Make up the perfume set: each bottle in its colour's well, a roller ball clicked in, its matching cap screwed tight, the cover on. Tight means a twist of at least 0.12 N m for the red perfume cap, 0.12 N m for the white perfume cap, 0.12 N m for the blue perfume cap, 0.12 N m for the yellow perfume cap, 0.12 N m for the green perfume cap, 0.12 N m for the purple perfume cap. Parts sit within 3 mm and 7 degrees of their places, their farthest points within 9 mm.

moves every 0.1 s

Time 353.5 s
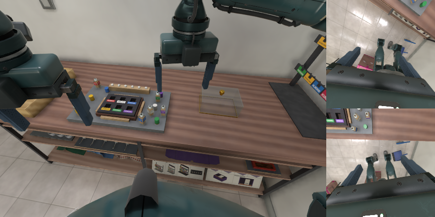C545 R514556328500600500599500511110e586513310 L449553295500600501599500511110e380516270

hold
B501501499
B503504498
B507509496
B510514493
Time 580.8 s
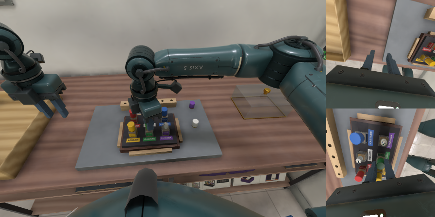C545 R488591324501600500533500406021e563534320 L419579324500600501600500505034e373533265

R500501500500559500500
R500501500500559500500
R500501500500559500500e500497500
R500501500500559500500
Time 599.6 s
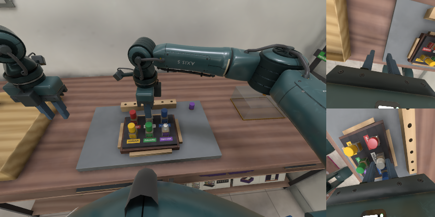C545 R491596340500600500499500600029e563543322 L423585324500600501600500507034e378538264

R500499501501477500500
R500499500500456500500
R500499500500444500500
R500499500500442500500
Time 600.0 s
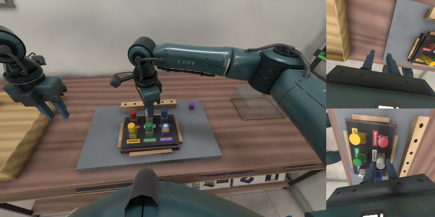C545 R491596340500600500449500586029e563543322 L423585324500600501600500507034e378538264

R500500500500441500500
R500500500500441500500
R500500500501441500500
R500500500501442500500
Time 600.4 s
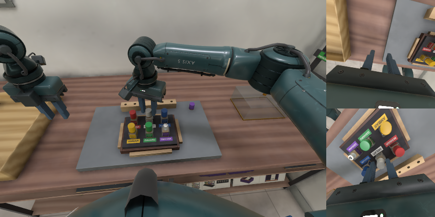C545 R491596340500600500402500520029e563543322 L423585324500600501600500507034e378538264

R500500500500442500500
R500500500500441500500
R500500500500441500500
R500500500501442500500
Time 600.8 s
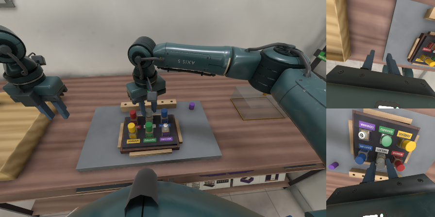C545 R491596340500600500420500441029e563543322 L423585324500600501600500507034e378538264

R500500500500442500500
R500500500500441500500
R500500500500441500500
R500500500501441500500
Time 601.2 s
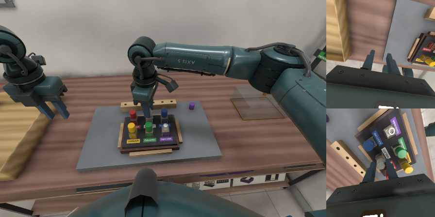C545 R491596340500600500490500401029e563542322 L423585324500600501600500507034e378538264

R500500501500441500500
R500500501500441500500
R500500500500442500500
R500500500500442500500
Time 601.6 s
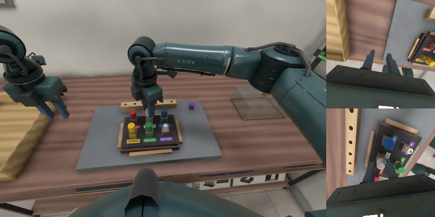C545 R491596341500600500567500426029e563542322 L423585324500600501600500507034e378538264

R500500500500442500500
R500500500500441500500
R500500500501441500500
R500500500501442500500
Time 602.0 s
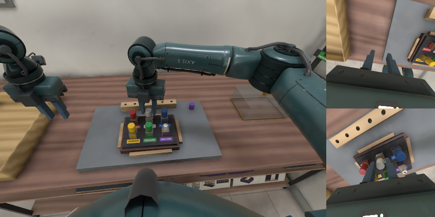C545 R491596341500600500600500500029e563542322 L423585324500600501600500507034e378538264

R500500500500441500500
R500500500500441500500
R500500500500441500500
R500500500500446500500
